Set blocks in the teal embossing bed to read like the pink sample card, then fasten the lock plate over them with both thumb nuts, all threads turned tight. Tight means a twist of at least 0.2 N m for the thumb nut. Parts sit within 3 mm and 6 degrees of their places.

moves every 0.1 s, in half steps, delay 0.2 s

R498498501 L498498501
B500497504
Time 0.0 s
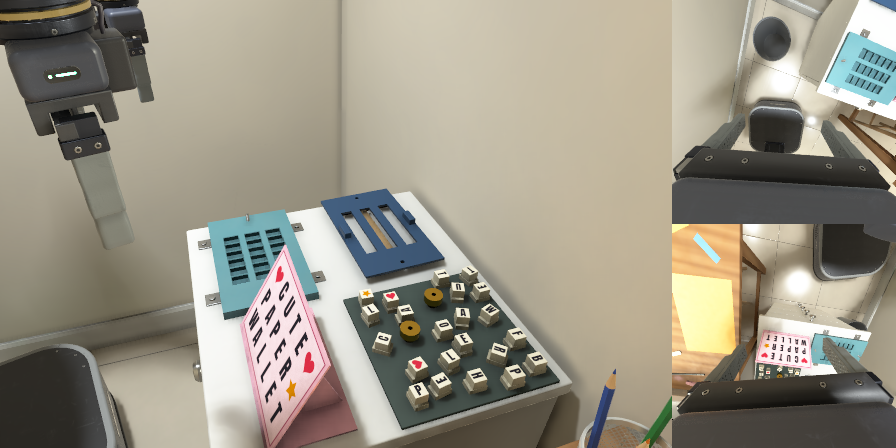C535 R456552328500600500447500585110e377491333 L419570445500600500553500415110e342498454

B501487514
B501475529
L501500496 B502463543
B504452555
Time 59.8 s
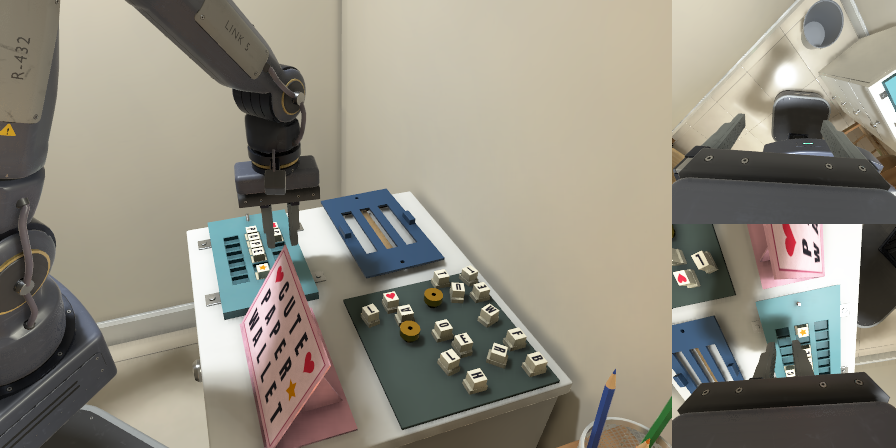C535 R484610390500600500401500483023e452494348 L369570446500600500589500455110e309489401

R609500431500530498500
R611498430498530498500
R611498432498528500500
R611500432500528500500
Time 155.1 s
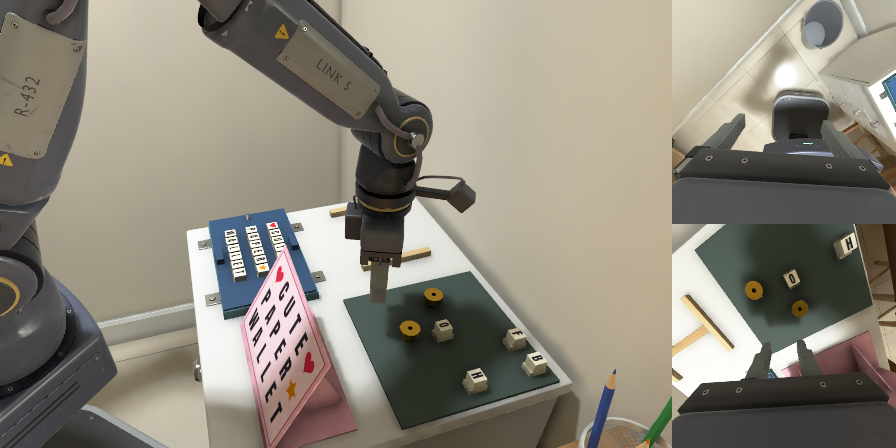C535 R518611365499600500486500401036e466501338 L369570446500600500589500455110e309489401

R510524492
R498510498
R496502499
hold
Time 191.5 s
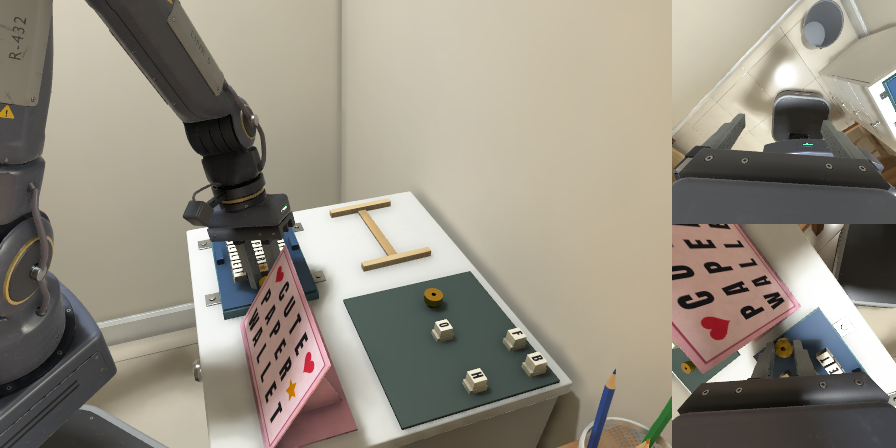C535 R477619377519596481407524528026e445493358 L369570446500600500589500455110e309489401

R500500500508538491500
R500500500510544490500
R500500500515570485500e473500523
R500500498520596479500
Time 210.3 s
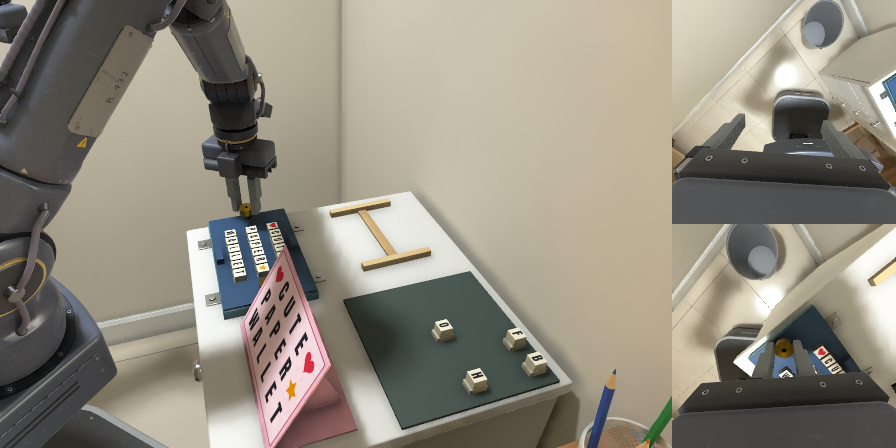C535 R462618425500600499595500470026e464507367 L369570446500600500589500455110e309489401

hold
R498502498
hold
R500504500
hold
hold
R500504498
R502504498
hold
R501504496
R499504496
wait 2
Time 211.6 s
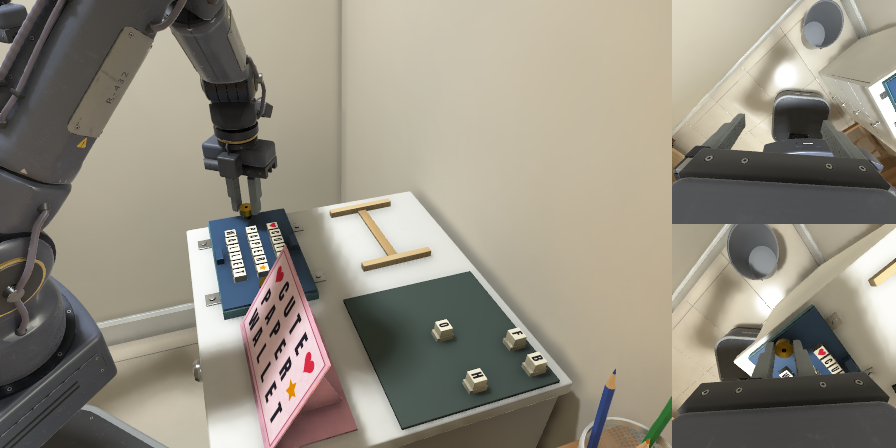C535 R462618425500600500595500470026e464507367 L369570446500600500589500455110e309489401

R497504495
R494504497
hold
R496504499
R496504501
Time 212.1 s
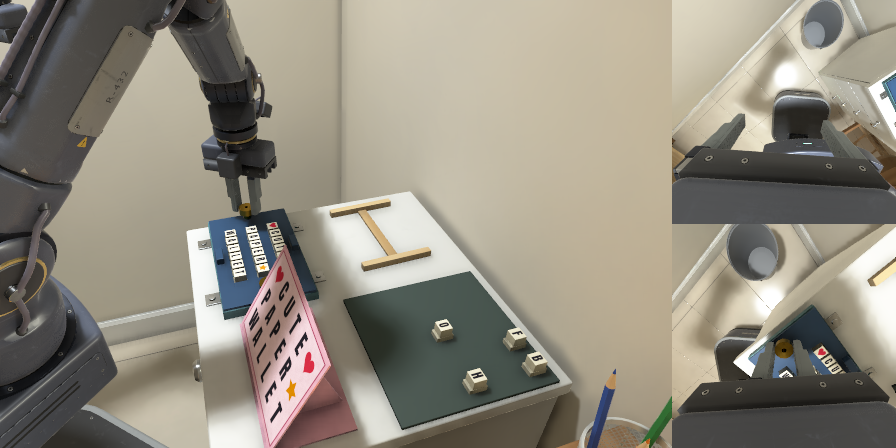C535 R462618425501600500595499470026e463507367 L369570446500600500589500455110e309489400

hold
hold
R497504504
R499504504
hold
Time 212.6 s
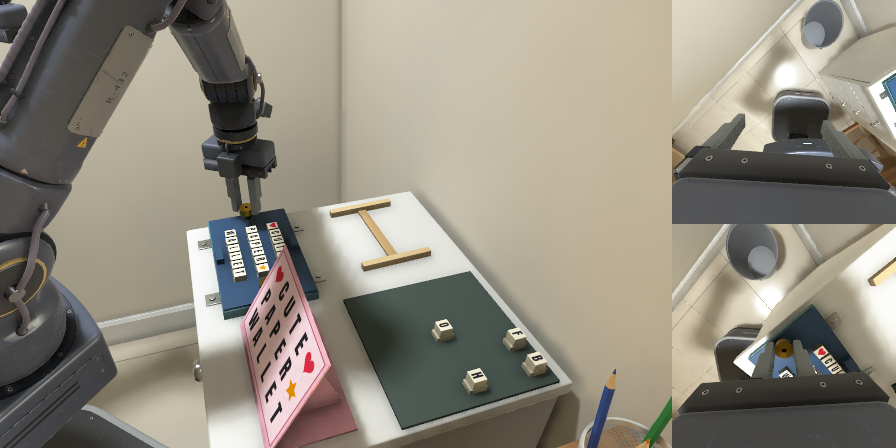C535 R462618425500600499595499470026e463507367 L369570446500600500589500455110e309489400

R502504502
R500502500502498500500
R498502498502498500506
R499504496500500500505
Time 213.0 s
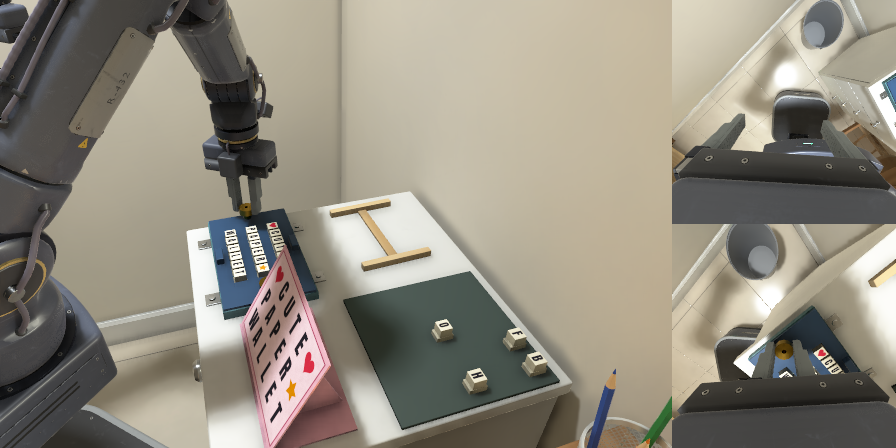C535 R462618425500600499595500470025e464508367 L369570446500600500589500455110e309489401

R499504496500500500500
R499506496
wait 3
R499504496
R501504494
R502504490
hold
R503506486
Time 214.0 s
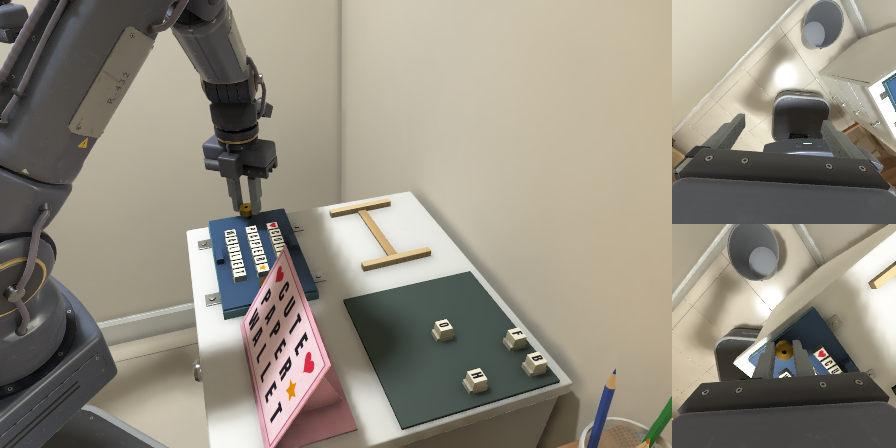C535 R462618425500600500596500470025e464507367 L369570446500600500589500455110e309489400

R501506484
R501506482
hold
R501506484
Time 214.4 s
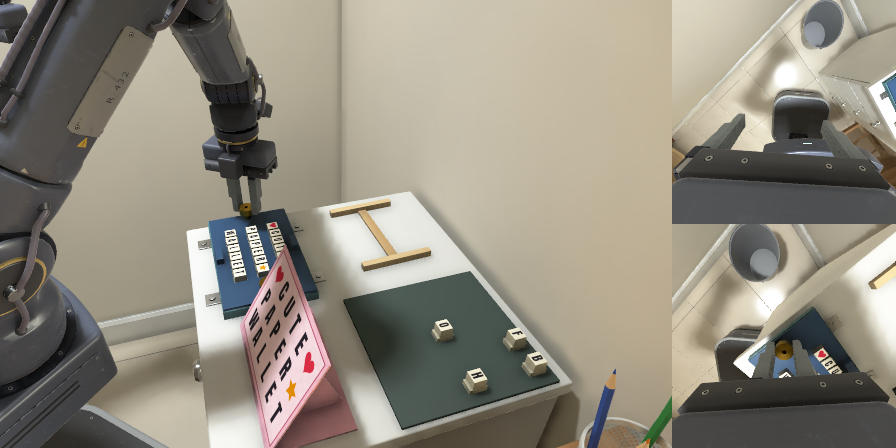C535 R462618425500600501596500471025e464507366 L369570446500600500589500455110e309489400

R502506488
R502508492
R501508496
R500508498
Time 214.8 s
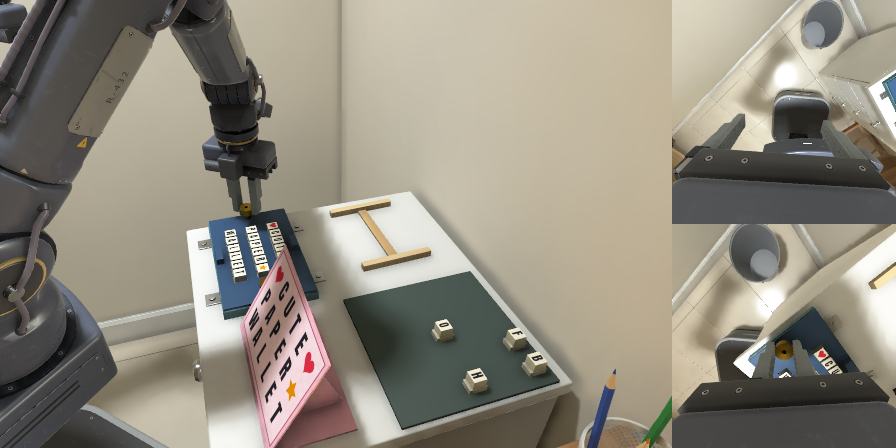C535 R462618425500600502596501471025e464507366 L369570446500600500589500455110e309489400

R500506500
hold
hold
R500504500
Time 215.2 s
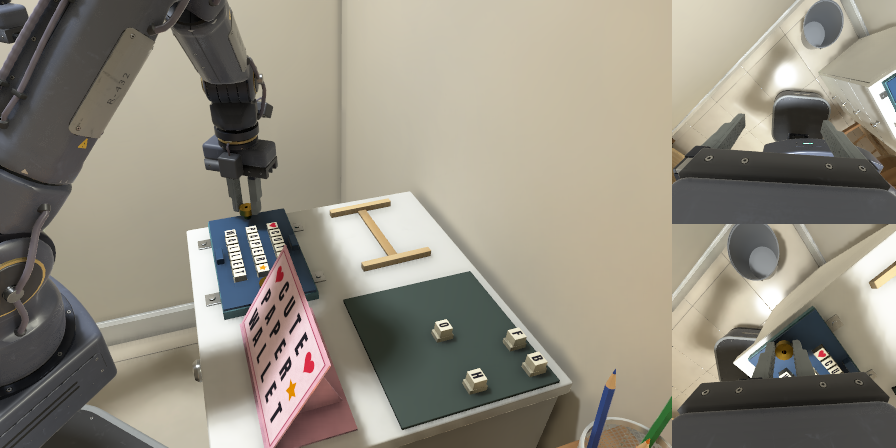C535 R462618425500600500596500470025e464508367 L369570446500600500589500454110e309489400

hold
R498504500
R496504499
hold
R494504501
R491504502
R489504502
R487504504
R498498500500500500500
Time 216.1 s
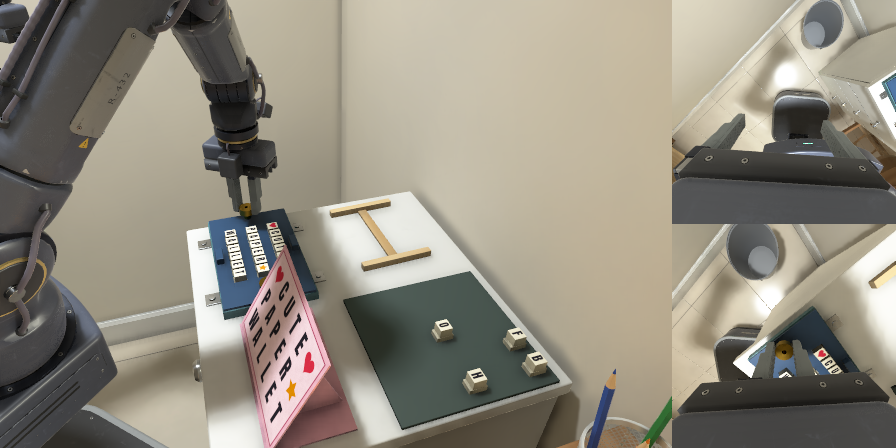C535 R462618425500600499595500470025e464507367 L369570446500600500589500455110e309489401

hold
hold
hold
hold
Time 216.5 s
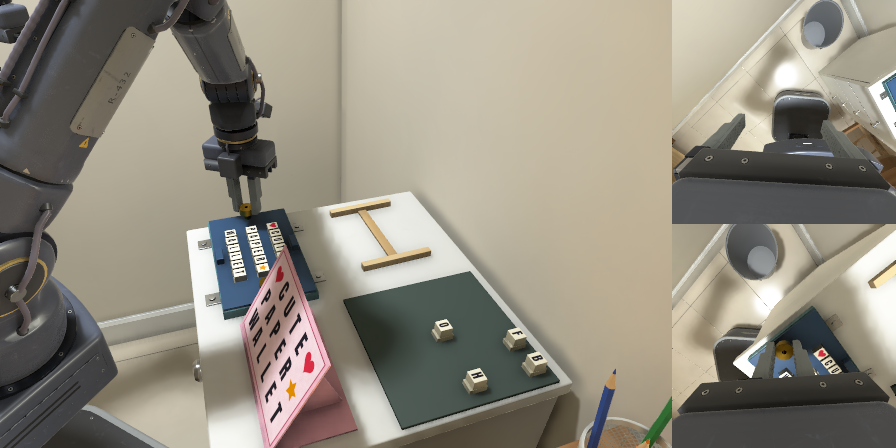C535 R462618425501600499595499470025e463507368 L369570446500600500589500455110e309489400

R498498500502530500500
R498498500502562500500
R496498499502592500500
R496498499502610500500
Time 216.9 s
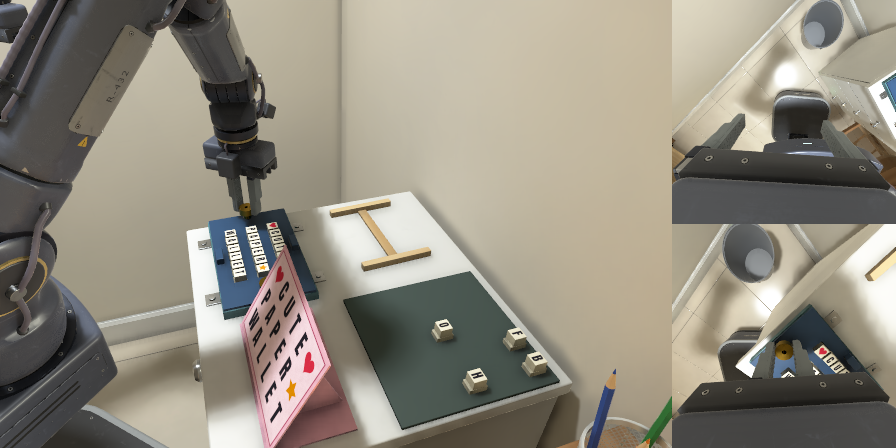C535 R462618425501600499590499457025e463507368 L369570446500600500589500455110e309489400

R496498499502620500500
R494498499502622500500
R494496501502622500500
R494496501502622500500e462488519
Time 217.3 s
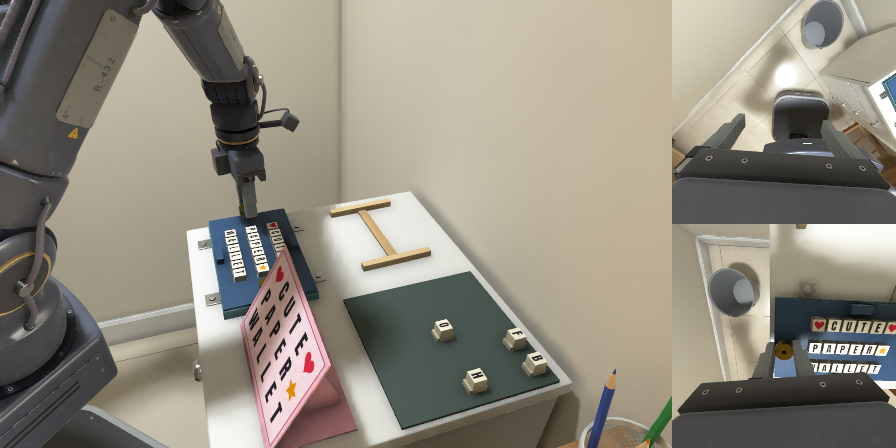C535 R463618425500600500543499410025e458505369 L369570446500600500589500455110e309489400

R493496503502622500500
R493496503500622500500
R493496505502622500500
R493496505502622500500
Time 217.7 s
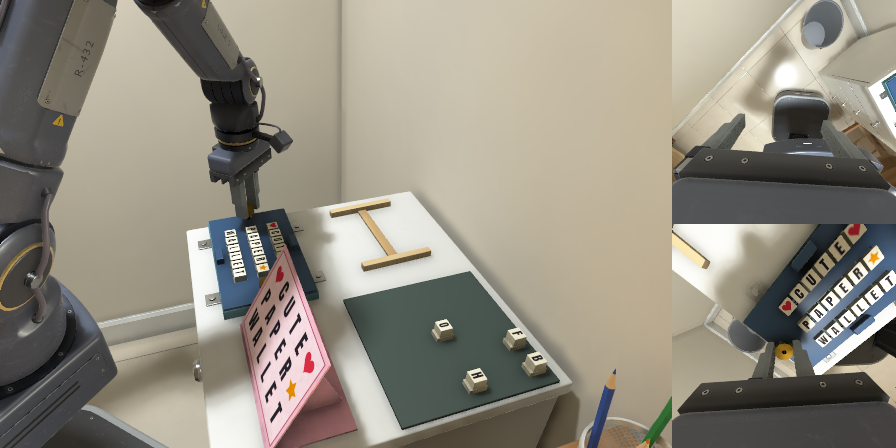C535 R463618424500600499448500415025e451502373 L369570446500600500589500455110e309489400

R495498505502620498500
R495498507502622498500
R497498507502624498500e454500526
R497498507502620498500e452502525
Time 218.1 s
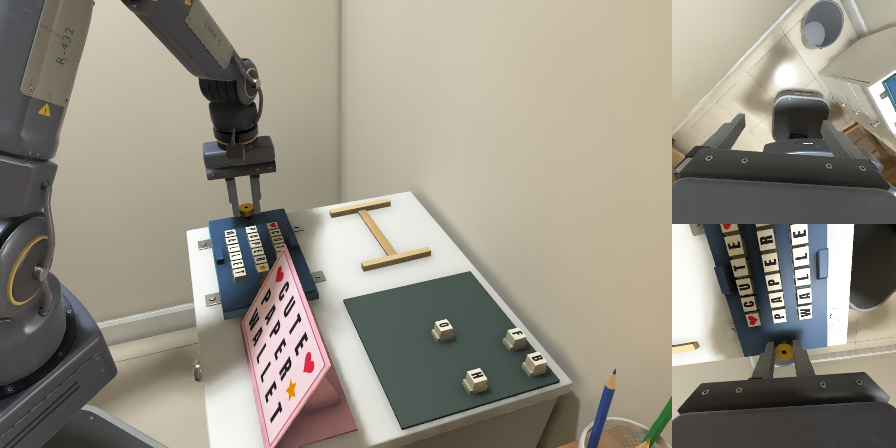C535 R462618424500600499401500487025e444501376 L369570446500600500589500455110e309489400

R498498508502622498500e452504525
R498498508502622498500
R499498506502620498500
R501498506502620498500
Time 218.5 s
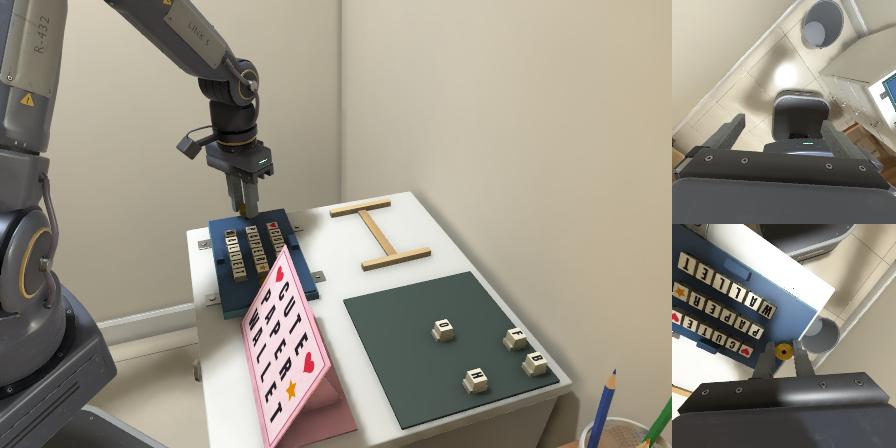C535 R461618424499600499427500569025e434501381 L369570446500600500589500455110e309489401

R501498504500620498500
R501498504501620496500
R502498502501622496500
R502498502500622498500e445524532
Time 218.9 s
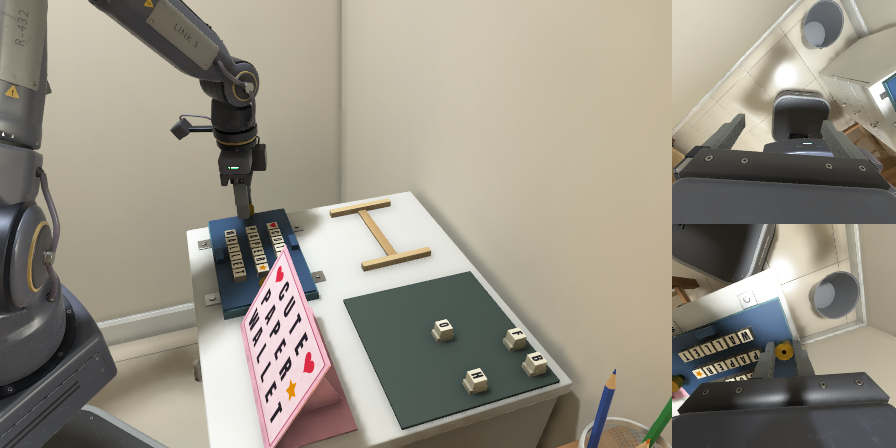C535 R461618425499600499506501600025e426503386 L369570446500600500589500455110e309489401

R502498500500622498500
R502498500500622498500
R500498500500618498500
R500498498498620498500
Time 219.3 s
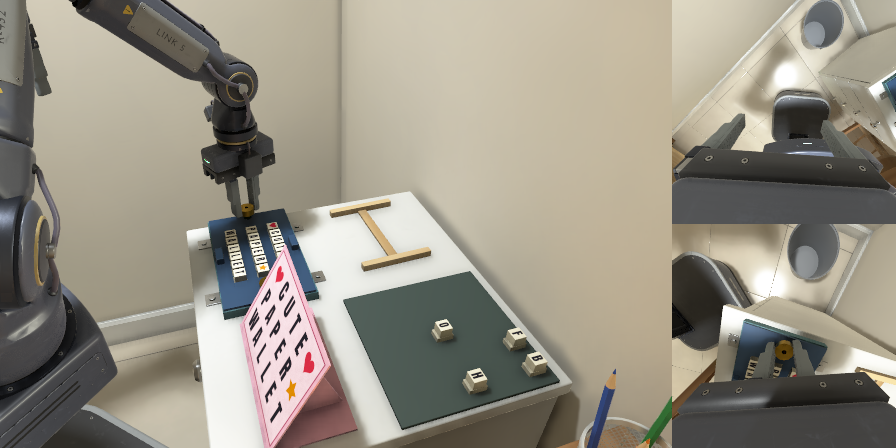C535 R462618425499600500582500557025e414507392 L369570446500600500589500455110e309489400

R500498498498622498500
R498498498500616498500
R498498498500604498500
R496498497500582500500e472530519
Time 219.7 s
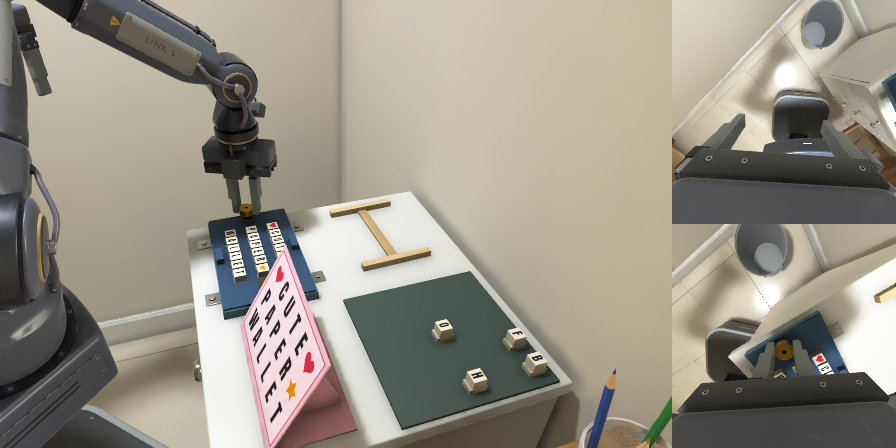C535 R462618425500600500596500474025e405513398 L369570446500600500589500455110e309489400

R496498497500550500500
hold
hold
hold
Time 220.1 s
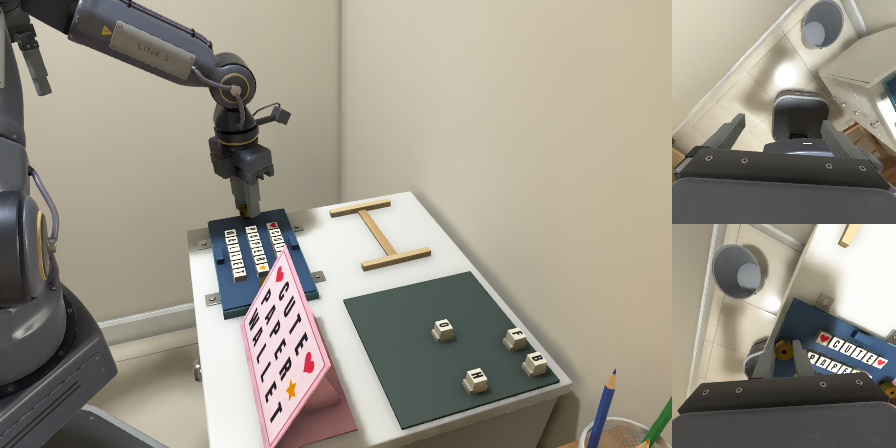C535 R463618425501600501572500431025e400519401 L369570446500600500589500455110e309489400

R498498498500500500500
hold
hold
hold
R500498498500500500500
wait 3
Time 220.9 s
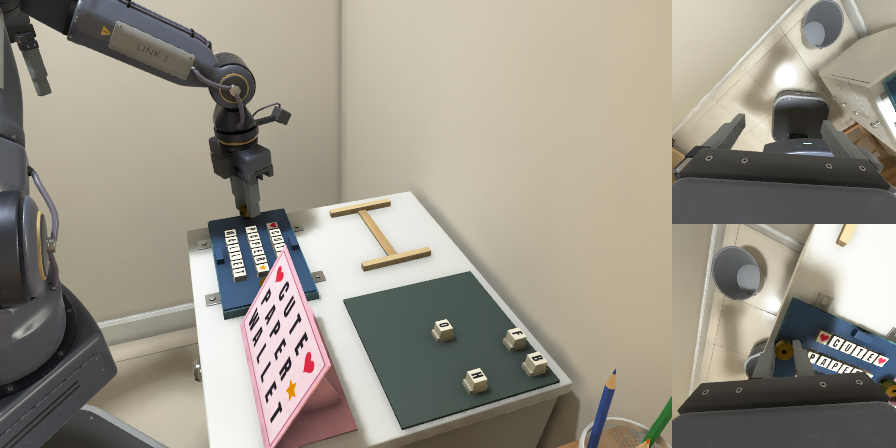C535 R463618425501600501571500430025e399519401 L369570446500600500589500455110e309489400

R500498498500500500510
R500498498500500500508
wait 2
R498500498500492500500
R496498497500464502500
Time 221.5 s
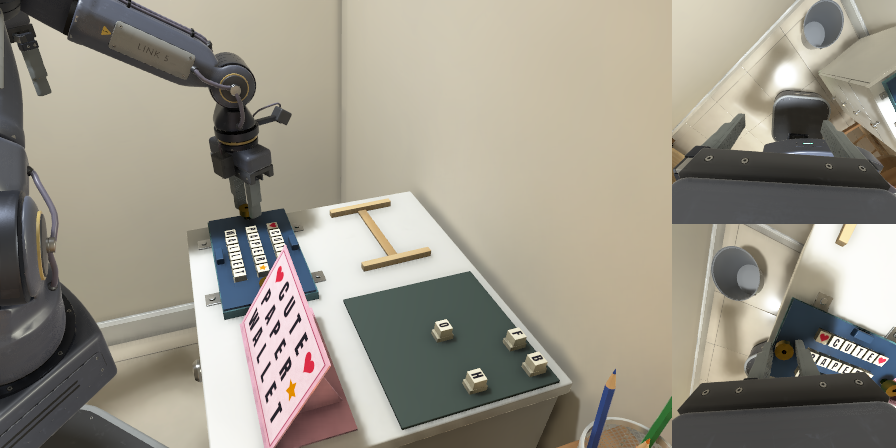C535 R463618425501600501571500430033e399519401 L369570446500600500589500455110e309489400

R494496497500434502500
R496496499500406502500
R498498498500390500500
R500498498500384500500e537470479
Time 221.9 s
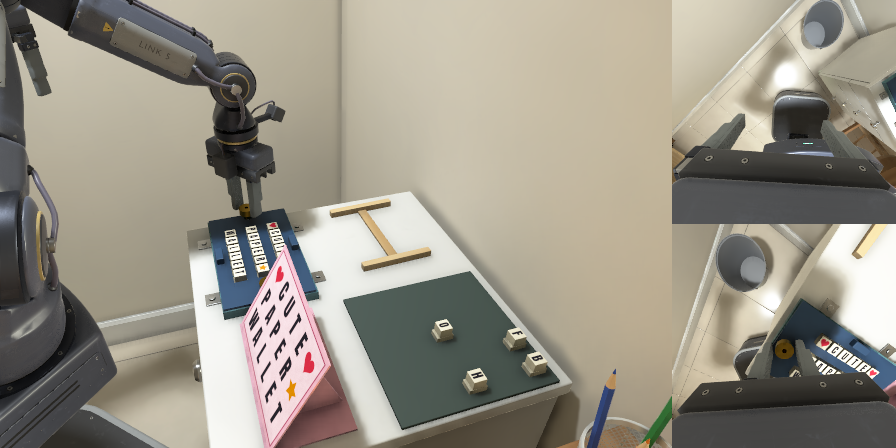C535 R462618425500600500586500450033e402516400 L369570446500600500589500455110e309489400

R498498498500380500500
R498498500500378502500
R500498498500380502500
R502498498500378500500
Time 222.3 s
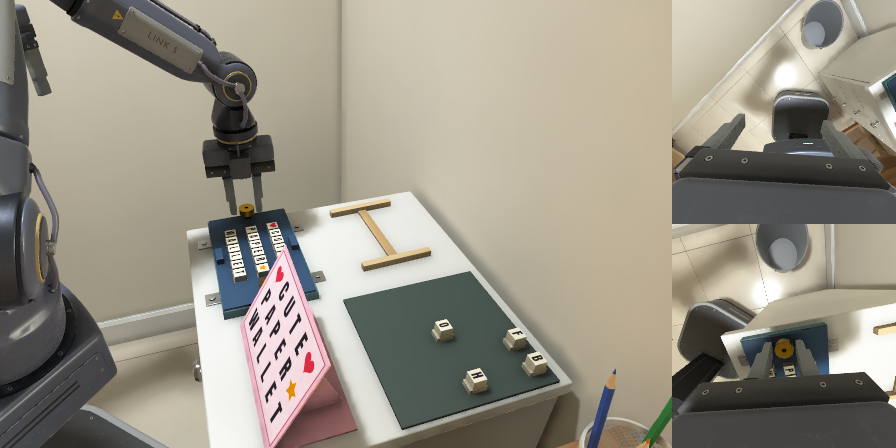C535 R462618425500600500595500531033e410509395 L369570446500600500589500455110e309489400

R500498498502380500500
R498500498500380502500
R500500498500380502500e543488478
R500498500500380500500
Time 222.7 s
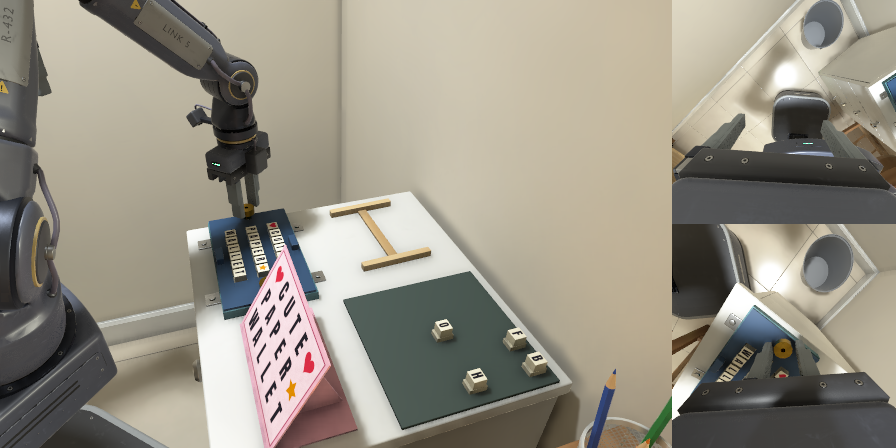C535 R462618425500600500536500593033e420504389 L369570446500600500589500455110e309489400

R498498500502380500500
R498498498500382500500
R500498498500382500500
R500498500500378500500
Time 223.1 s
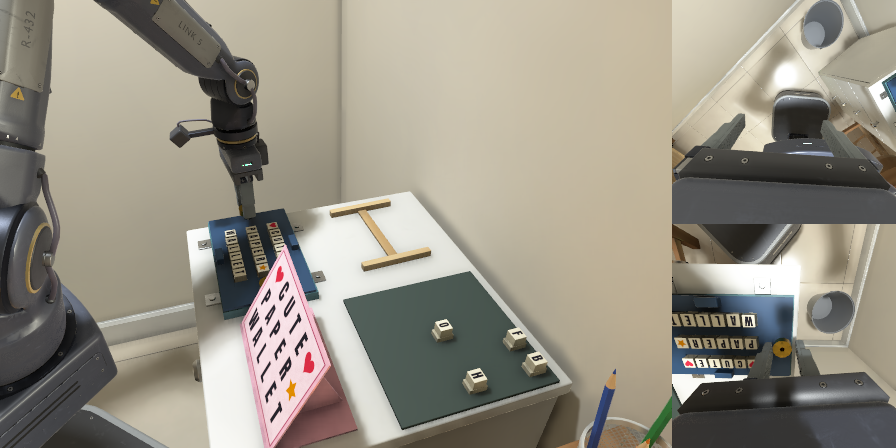C535 R462618425500600500451500587033e430501383 L369570446500600500589500455110e309489400

R500498498500378502500
R500498498500380502500
R500498498500380500500
R498500500500380500500e531504486
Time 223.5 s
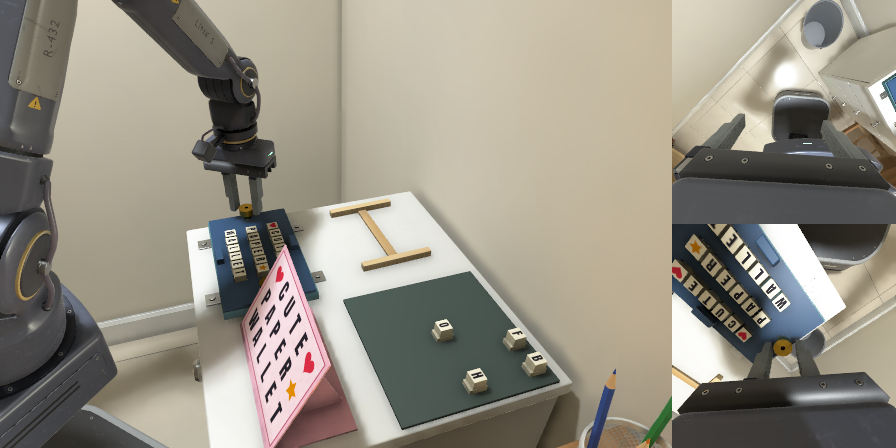C535 R462618425500600500404500529033e439501378 L369570446500600500589500455110e309489400

R498500498500380500500
R500498498500380500500
R500498498500382500500
R498498500500380500500
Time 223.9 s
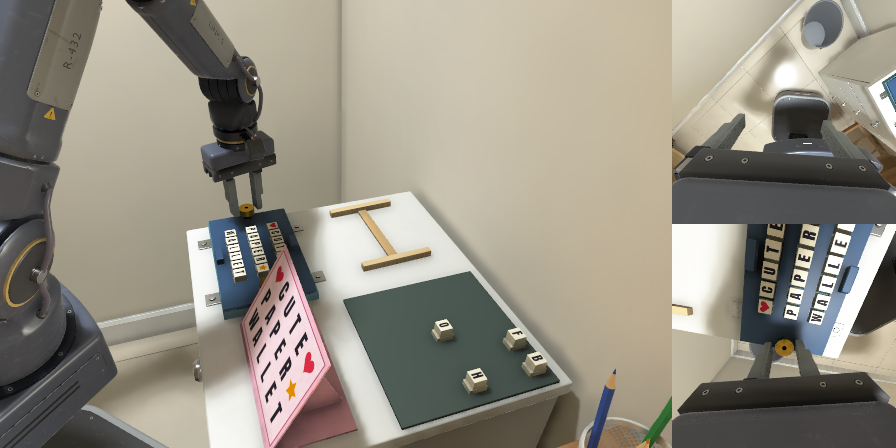C535 R462618425500600499417500444033e447502375 L369570446500600500589500455110e309489400

R498498500502380502500
R500500498500380502500
R500500498500380500500e529510489
R498498500502382500500
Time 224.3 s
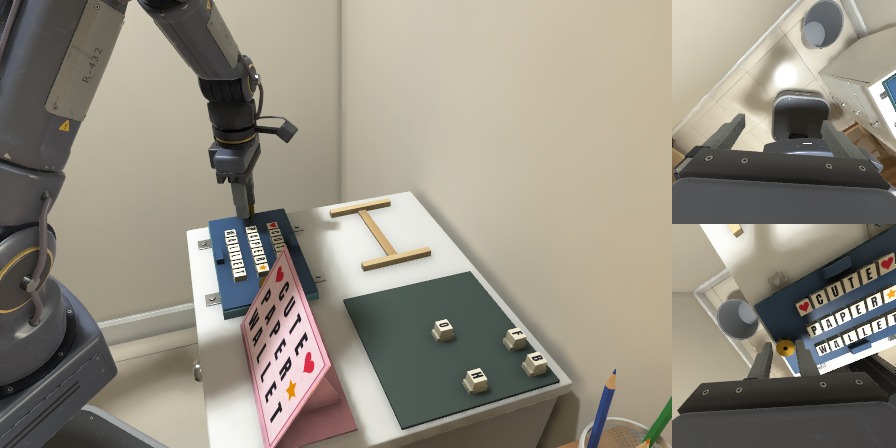C535 R462618425500600500502500400033e455503371 L369570446500600500589500455110e309489400

R498498500502382500500
R500500498500400500500
R500500498500422500488
R500498500500458500500
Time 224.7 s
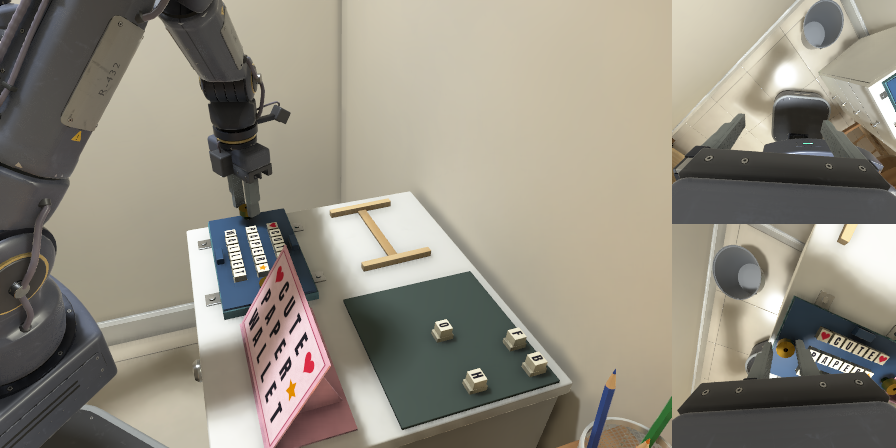C535 R462618425500600500578500437033e461506368 L369570446500600500589500455110e309489400

hold
hold
hold
hold
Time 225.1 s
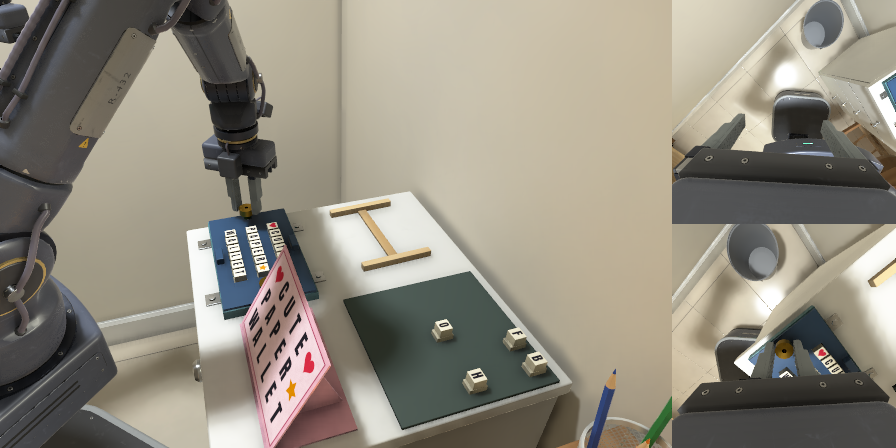C535 R462618425500600500595500469026e464507367 L369570446500600500589500455110e309489400

R498498500500506500493
R498498500500532500504
R498498498500564500500
R496498499500592500500
R496498499500612500500
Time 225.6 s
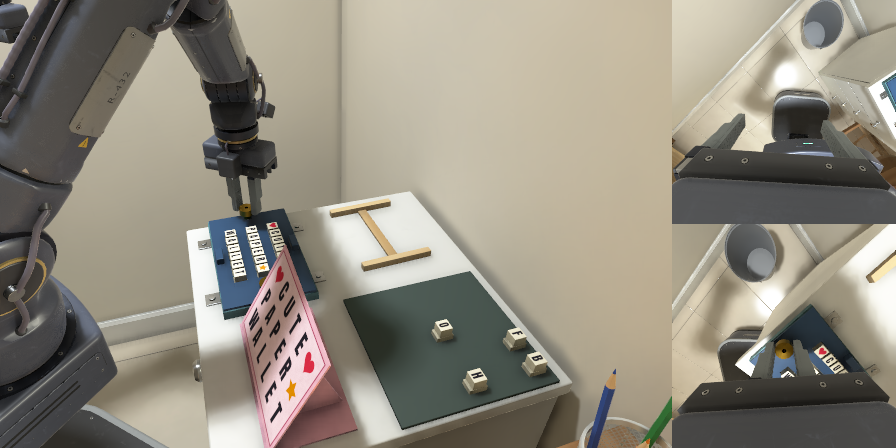C535 R462618425500600500592500460026e464507367 L369570446500600500589500455110e309489400

R496498499500620500500e464486518
R496500499500622500500
R494500501500620500500
R494500501500622500500
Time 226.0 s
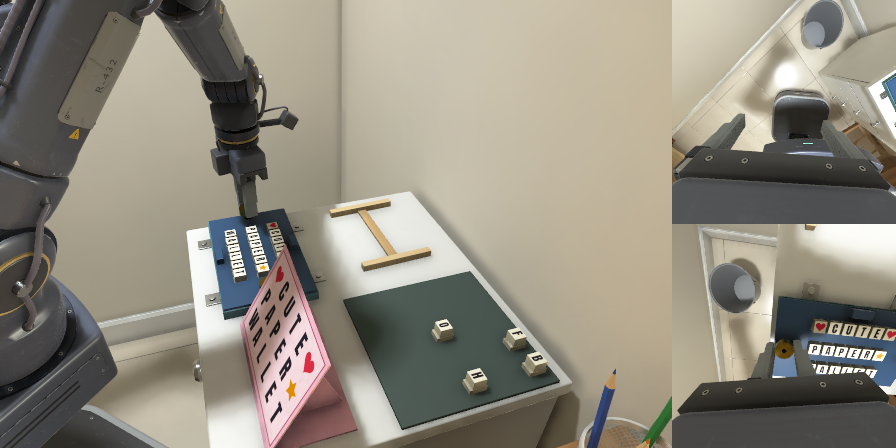C535 R462618425500600500539500408026e458504369 L369570446500600500589500455110e309489400

R493500503500624500500
R495500503500620500500
R495500505502620500500
R495500505502622498500e457494522
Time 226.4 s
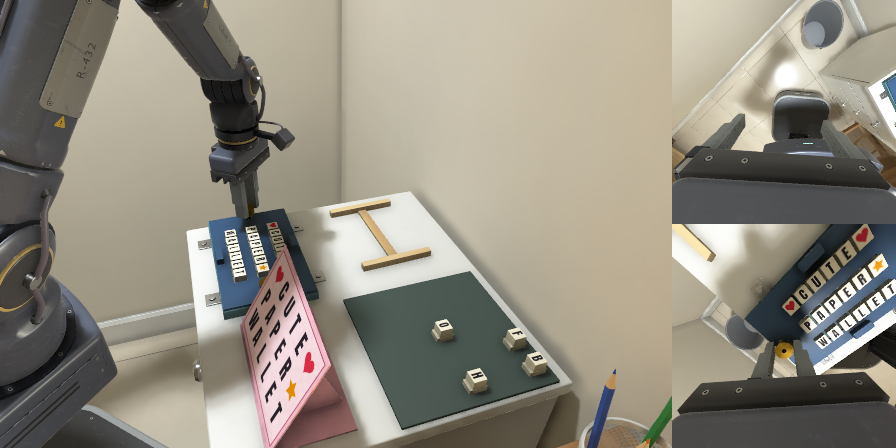C535 R463618424500600500464500407026e451502372 L369570446500600500589500455110e309489400

R497500506502620498500
R497500506502622498500
R497500506502624498500
R499500506502622498500
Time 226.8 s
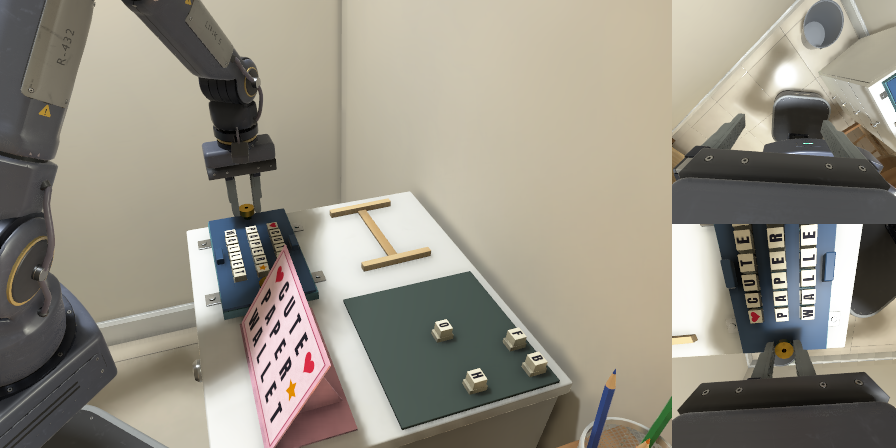C535 R462618424500600499405500468026e443501377 L369570446500600500589500455110e309489401

R499500506502622498500
R499500506502620498500e452506529
R501500504502622498500
R501500504500622498500
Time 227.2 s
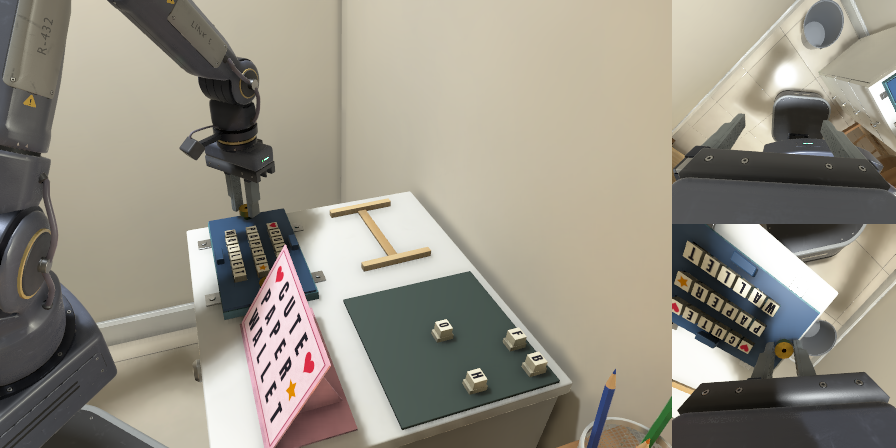C535 R462618424500600499422500562026e435501381 L369570446500600500589500455110e309489401

R501500504500620498500
R502500502500620498500
R502500502500620498500
R502500500500620498500
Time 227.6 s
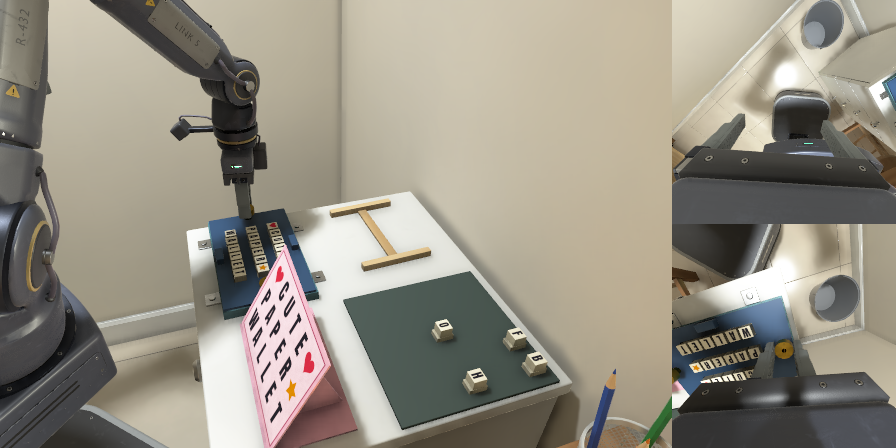C535 R462618425499600499500501600026e425503387 L369570446500600500589500455110e309489401

R502500500501624496500e443528532
R500500500500624498500
R500500500500620498500
R500500498500620498500
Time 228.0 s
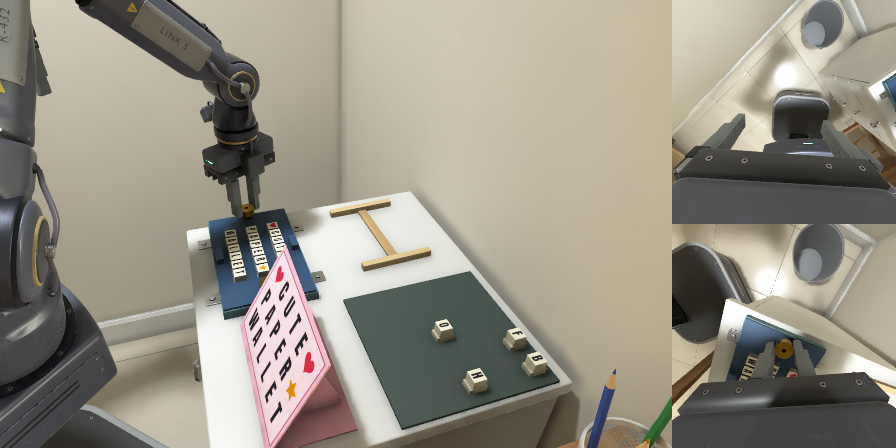C535 R462618425499600500577501564026e415507392 L369570446500600500589500455110e309489401

R498500498498622498500
R498500498498618498500
R498500498498602500500e461538525
R496500497500578500500
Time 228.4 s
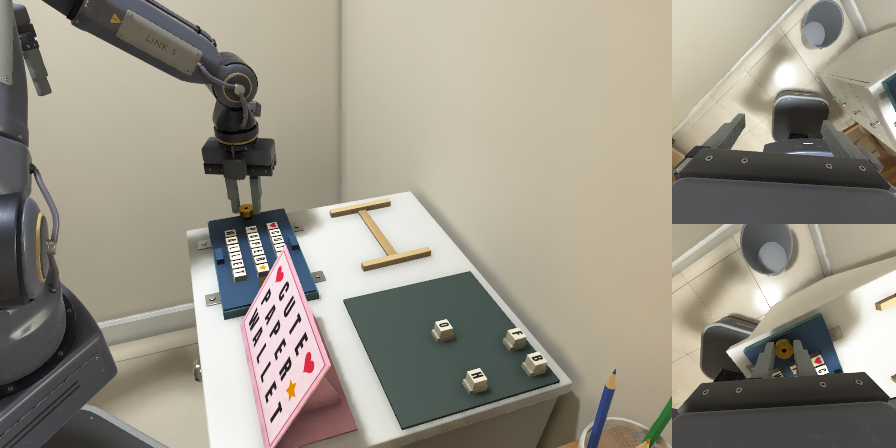C535 R462618425500600500598500482026e405513398 L369570446500600500589500455110e309489400

R496500499500544500500
hold
R496500499
hold
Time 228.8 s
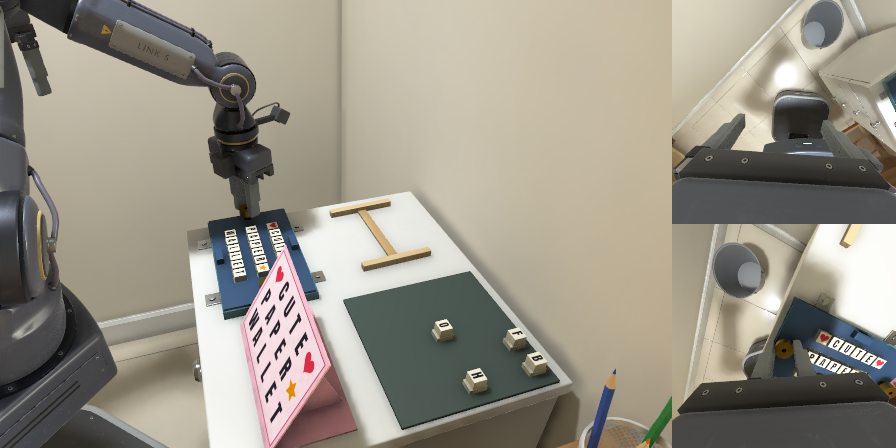C535 R462618425500600501574500433026e400519401 L369570446500600500589500455110e309489400

R500498498500500500500
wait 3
R498498500500498500510
R498498500500500500507
R498498500500500500500
hold
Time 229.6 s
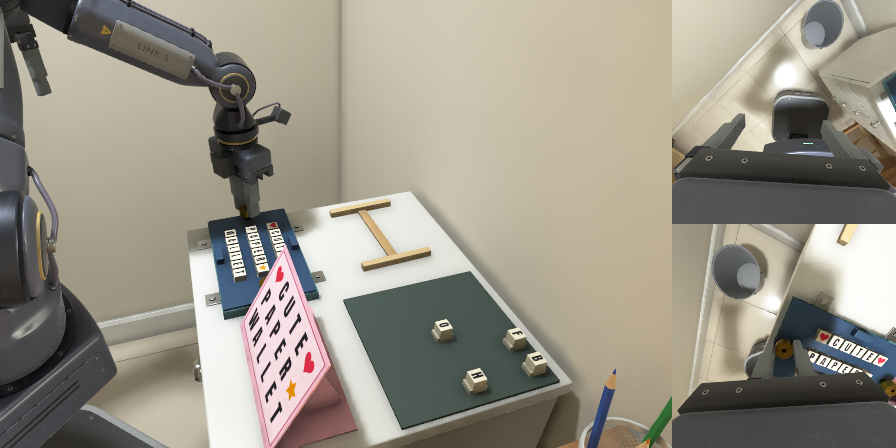C535 R462618425500600500572500430026e400519401 L369570446500600500589500455110e309489400

R500500498500496500500
R498500498500472500500
R498500498500442502500
R498500498500412502500
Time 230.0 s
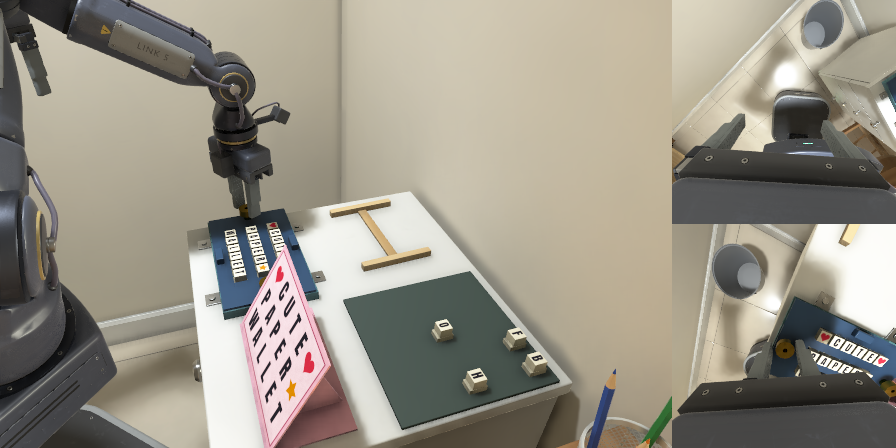C535 R462618425500600500574500433033e400519401 L369570446500600500589500455110e309489400

R498500498500392500500
R498498498500382500500e537468477
R500498498500380500500
R500498500502380502500
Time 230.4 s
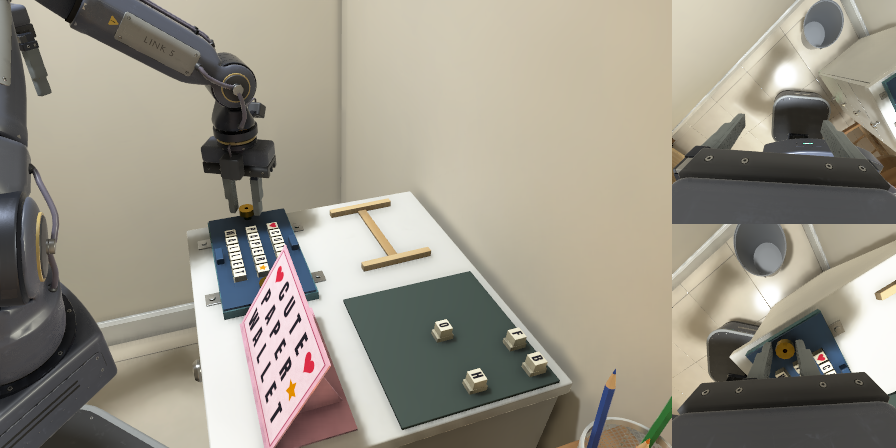C535 R462619425500600500600500494033e405513398 L369570446500600500589500455110e309489400

R500498498502382502500
R500498498500378500500
R500498498500378500500e541482477
R500498500500380500500
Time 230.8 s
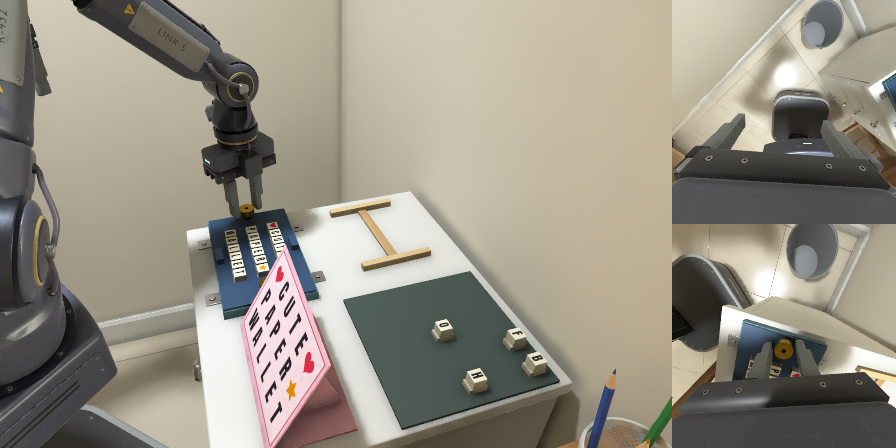C535 R462618425500600500569500573033e415507392 L369570446500600500589500455110e309489400

R500498500500382500500
R498498498500382502500
R500498498500382502500
R500500498500380500500
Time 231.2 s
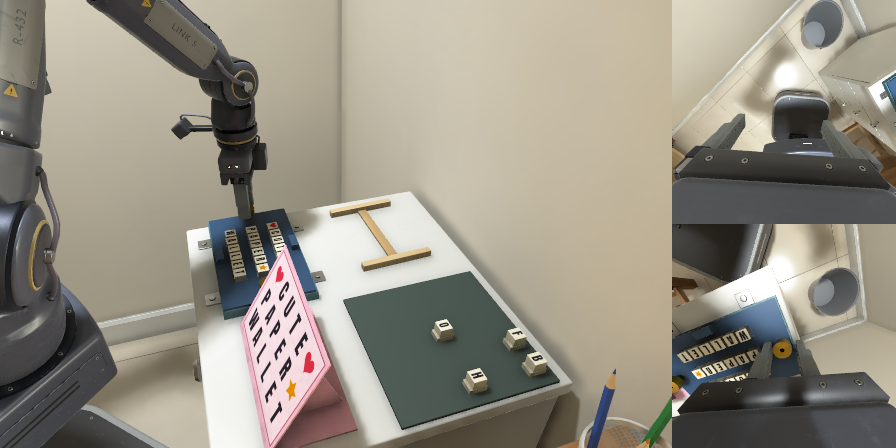C535 R462618425500600500486500599033e424503387 L369570446500600500589500455110e309489400

R500500498502378500500
R498498498500380500500
R498498498500380500500
R498498500500382502500e536502484
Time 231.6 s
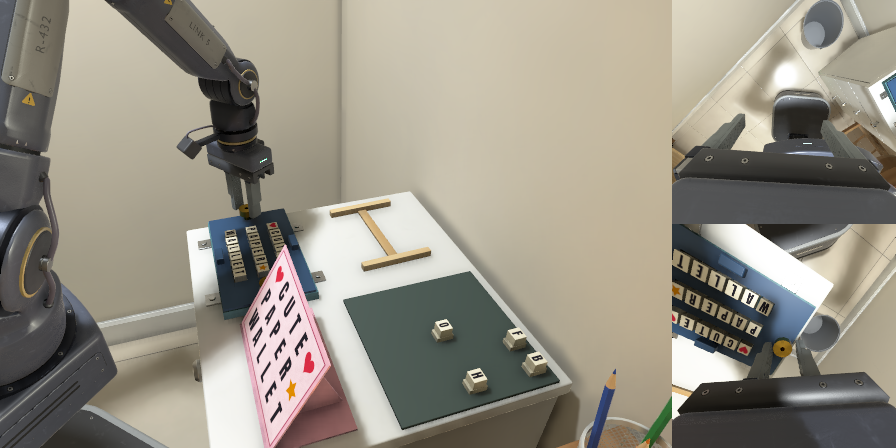C535 R462619425500600500415500552033e435501381 L369570446500600500589500455110e309489400

R500498498500378502500
R500498498500380500500
R500500498500382500500
R500500500500382500500
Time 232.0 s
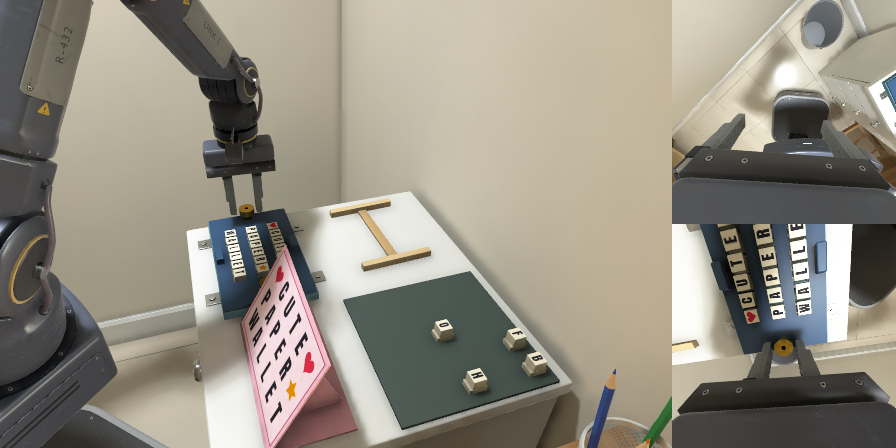C535 R462618425500600500406500467033e443501377 L369570446500600500589500455110e309489400

R500498500502382500500
R498498498502380500500
R498498498500378500500
R498498500500382500500
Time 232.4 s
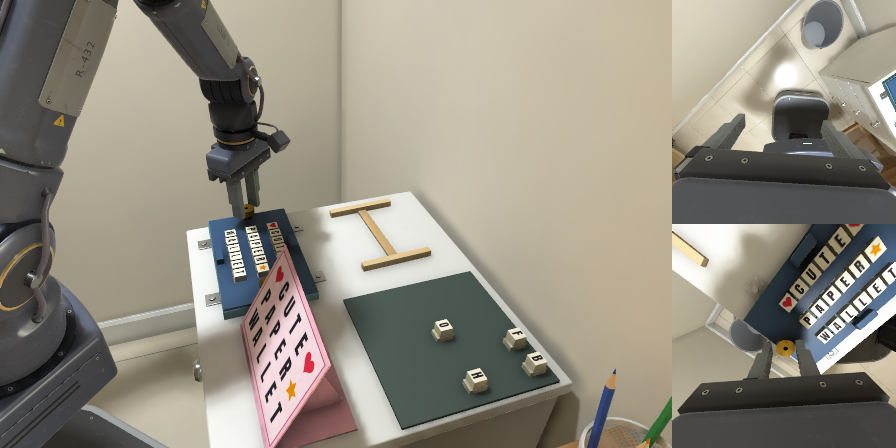C535 R462618425500600500466500406033e451502373 L369570446500600500589500455110e309489400

R500498500500382500500e527510489
R500500498500382500500
R500500500500384500500
R498498498500398500500
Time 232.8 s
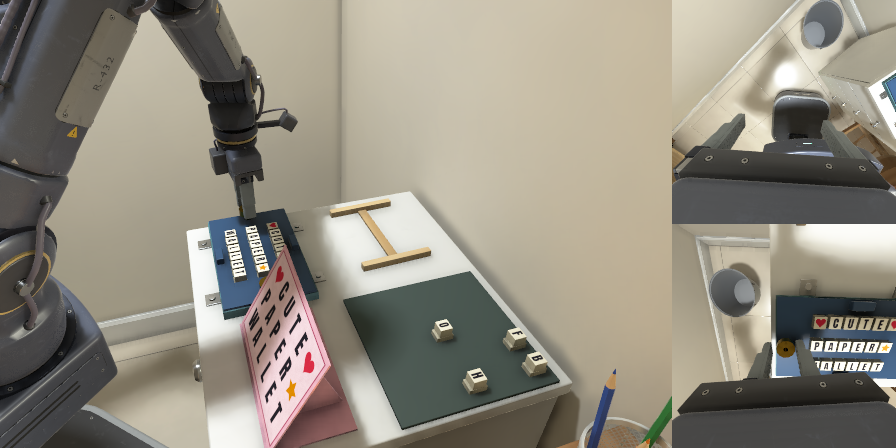C535 R462618425500600500551500414033e458505369 L369570446500600500589500455110e309489400

R498498498500418500487
R498498498500448500500
R500500500
hold
